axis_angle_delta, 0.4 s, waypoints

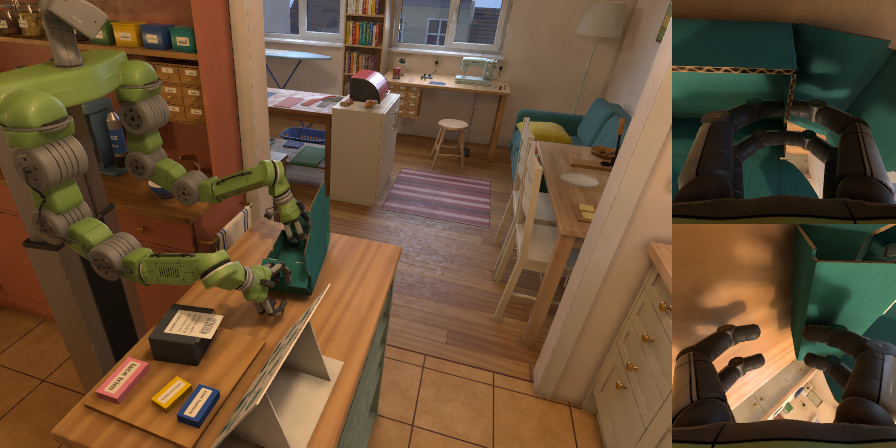R 608 -138 51, 43 59 -68, 0 75 66, 40, tips 19 -31 131, 18 26 126, -18 30 130, -18 -30 131. L 602 150 44, 43 0 -90, 0 100 0, 0, tips 19 8 130, 18 -6 129, -18 -5 128, -18 6 128. Base. Camera 884 -1007 808, -13 85 -51, 98 17 3

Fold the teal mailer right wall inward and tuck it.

right position: 0.0 3.2 1.8; rotation: -0.69 -0.48 -0.54 3.3; gripper: 4.9; thumb: 0.0 0.0 0.0; index: 0.0 0.8 0.7; middle: 0.0 0.0 0.0; ring: 0.0 -0.1 0.0
left position: -0.1 0.0 -1.6; rotation: -0.22 0.96 0.15 1.3; gripper: 0.0; thumb: 0.0 -1.7 -1.3; index: 0.0 2.4 -1.9; middle: 0.0 2.4 -1.8; ring: 0.0 -2.3 -1.7
base: 0.0 0.0 0.1
